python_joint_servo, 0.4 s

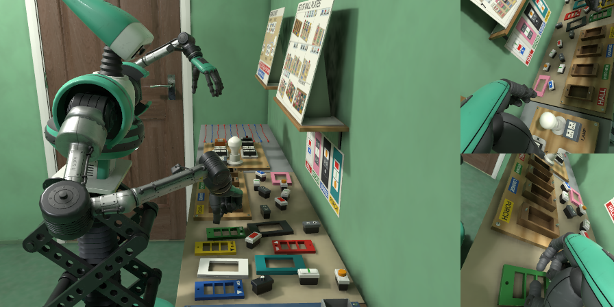R joints 1 60 2 124 89 -73 -46, 377 -230 42, -1 4 -100, 30 95 4, 6, tips 18 32 106, 18 62 108, 7 44 74, -10 40 66, -21 39 59. L joints 100 113 -61 124 125 -82 -28, 320 369 302, 2 0 -100, -71 70 -1, 96, tips 15 12 123, 21 -106 124, 4 -106 125, -13 -107 122, -28 -104 102. Torso joints 219. Base. Camera 369 -1270 546, 3 96 -29, 100 -3 0
right.servo_j([0.015, 1.052, 0.028, 2.160, 1.562, -1.267, -0.799])
right.gripper.move(0.006)
right.move_thumb(0.018, 0.032, 0.106)
right.move_index(0.018, 0.062, 0.108)
right.move_middle(0.007, 0.044, 0.074)
right.move_ring(-0.010, 0.040, 0.066)
right.move_little(-0.021, 0.039, 0.059)
left.servo_j([1.750, 1.976, -1.056, 2.166, 2.184, -1.425, -0.480])
left.gripper.move(0.096)
left.move_thumb(0.015, 0.012, 0.123)
left.move_index(0.021, -0.106, 0.124)
left.move_middle(0.004, -0.106, 0.125)
left.move_ring(-0.013, -0.107, 0.122)
left.move_little(-0.028, -0.104, 0.102)
torso.move(0.219)
base.move(0.000, 0.000, 0.000)

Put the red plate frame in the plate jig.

right.servo_j([-0.045, 1.013, 0.066, 2.252, 1.099, -1.111, -0.023])
right.move_thumb(0.018, 0.032, 0.107)
right.move_ring(-0.010, 0.040, 0.065)
right.move_little(-0.021, 0.039, 0.060)
